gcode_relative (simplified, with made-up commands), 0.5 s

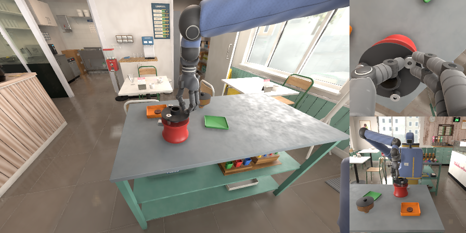R 658 -138 1025, 0 1 -100, -81 -59 -1, 11, tips 0 -17 176, 15 17 178, -15 16 178. Camera 143 -15 1335, 82 -10 -57, -12 -99 0

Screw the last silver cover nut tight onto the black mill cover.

G91 G1 X-0.1 Y-2.3 Z1.2 A0.2 B0.1 C-51.6 S0.0
